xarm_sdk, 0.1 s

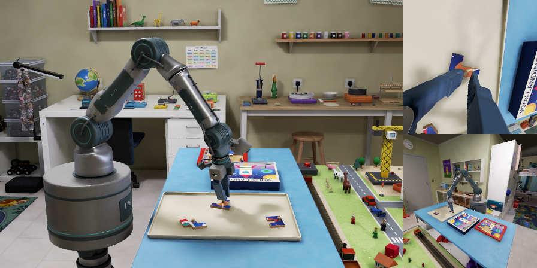R 562 -62 847, 7 26 -96, 26 93 27, 15. Base. Camera 754 -1665 1475, -16 96 -24, 99 17 -1
arm.set_servo_cartesian([562.2, -62.0, 847.0, 164.5, -0.4, 164.3])
arm.set_gripper_position(139)
base.move(0.0, 0.0, 0.0)

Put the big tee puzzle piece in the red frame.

arm.set_servo_cartesian([562.4, -60.1, 846.9, 164.5, -0.4, 164.3])
